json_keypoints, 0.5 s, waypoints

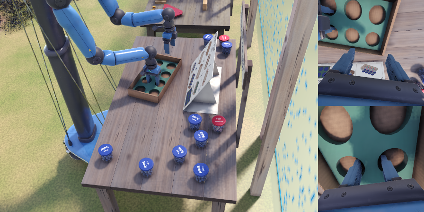R 430 -28 17, 0 -1 -100, -95 32 0, 49. L 530 118 169, 0 -1 -100, 33 94 0, 76. Base. Camera 683 -1499 1304, -11 70 -71, 99 9 -7
{"right": {"points": [429.8, -27.3, 136.7, 462.5, -39.0, 16.8, 397.5, -17.0, 16.6]}, "left": {"points": [529.7, 118.3, 289.2, 545.8, 163.0, 169.0, 514.0, 72.2, 169.5]}, "base": [0.0, 0.0, 0.000]}

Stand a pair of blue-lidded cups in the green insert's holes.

{"right": {"points": [432.9, -24.6, 197.9, 469.6, -36.0, 78.0, 397.7, -10.7, 77.8]}, "left": {"points": [534.2, 124.3, 294.4, 552.3, 169.0, 174.4, 520.9, 78.1, 174.4]}, "base": [0.0, 0.2, 0.000]}
